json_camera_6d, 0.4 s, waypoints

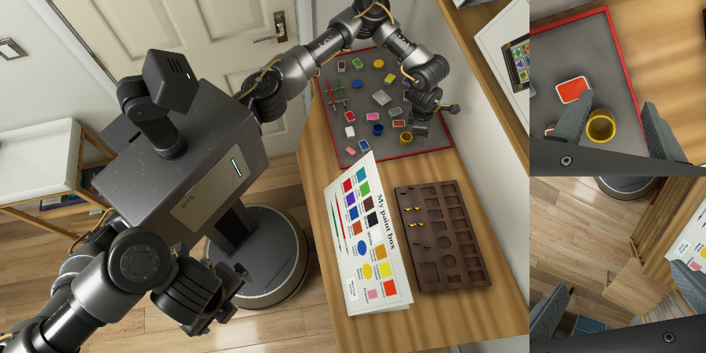R -74 239 669, 16 41 90, 66 -72 21, 110. L 534 -138 1192, 34 48 81, -38 86 -35, 53. Base. Camera 1178, -16 -41 -90
{"right": {"position": [-0.074, 0.239, 0.669], "rotation": [-0.730, -0.562, 0.388, 0.665, -0.716, 0.212], "gripper": 0.110}, "left": {"position": [0.534, -0.138, 1.192], "rotation": [0.861, 0.192, -0.471, -0.380, 0.858, -0.346], "gripper": 0.053}, "base": [0.000, 0.000, 0.000]}

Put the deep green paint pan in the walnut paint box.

{"right": {"position": [-0.074, 0.239, 0.669], "rotation": [-0.730, -0.562, 0.388, 0.665, -0.716, 0.213], "gripper": 0.110}, "left": {"position": [0.552, -0.234, 1.237], "rotation": [0.903, -0.230, -0.362, 0.057, 0.901, -0.430], "gripper": 0.053}, "base": [0.000, 0.000, 0.000]}
